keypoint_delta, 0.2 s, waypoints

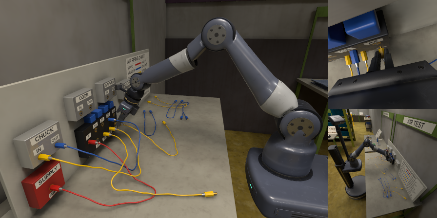R -200 376 793, -48 87 11, 22 -1 98, 13. Base. Camera 458, 0 37 93, 100 0 0

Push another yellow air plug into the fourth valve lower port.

R492500502502500513497501489
